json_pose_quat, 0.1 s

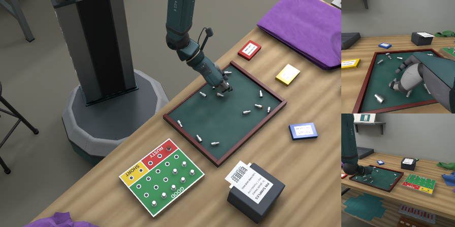R 475 331 37, 6 64 -77, 99 -10 0, 18, tips 16 24 124, 16 69 125, 6 43 74. Camera 1164 -145 1133, -50 19 -84, 38 93 -1
{"arm": {"position": [0.475, 0.331, 0.037], "rotation": [0.230, -0.698, -0.629, -0.254], "gripper": 0.018, "thumb": [0.016, 0.024, 0.124], "index": [0.016, 0.069, 0.125], "middle": [0.006, 0.043, 0.074]}}

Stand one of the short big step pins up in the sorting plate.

{"arm": {"position": [0.474, 0.331, 0.037], "rotation": [0.215, -0.690, -0.645, -0.250], "gripper": 0.013, "thumb": [0.016, 0.029, 0.124], "index": [0.016, 0.065, 0.125]}}
